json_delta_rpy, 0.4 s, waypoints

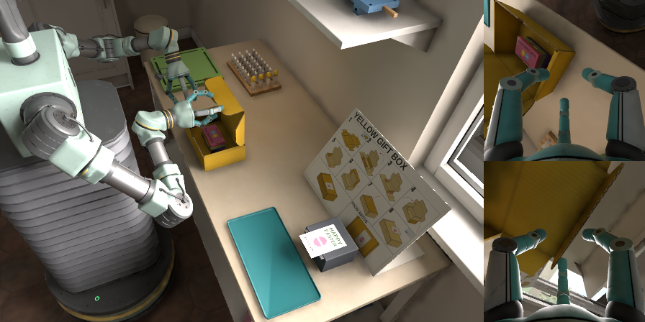R 507 -37 213, 98 16 -11, 11 2 99, 62, tips 0 -40 147, 35 20 147, -34 16 146. L 461 169 97, 6 -58 -81, -85 40 -35, 61, tips 0 40 147, 31 -17 146, -35 -20 146. Base. Camera 200 -979 1036, 27 61 -74, 92 -38 2

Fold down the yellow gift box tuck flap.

{"right": {"position": {"x": -14.0, "y": -15.1, "z": 1.4}, "rotation": {"roll": -6.7, "pitch": 19.4, "yaw": 2.3}, "grip": 0.45, "thumb": {"thumb_x": 0.0, "thumb_y": 0.2, "thumb_z": 0.0}, "index": {"index_x": 0.1, "index_y": -0.7, "index_z": -0.3}, "middle": {"middle_x": -0.8, "middle_y": 2.7, "middle_z": 0.0}}, "left": {"position": {"x": 9.6, "y": 16.1, "z": 32.7}, "rotation": {"roll": -14.4, "pitch": 8.5, "yaw": 4.1}, "grip": 0.45, "thumb": {"thumb_x": 0.0, "thumb_y": 0.7, "thumb_z": 0.1}, "index": {"index_x": 3.6, "index_y": -2.6, "index_z": 0.3}, "middle": {"middle_x": 0.3, "middle_y": -0.3, "middle_z": 0.0}}, "base": {"forward": -0.1, "left": 0.0, "turn_left": 0.0}}
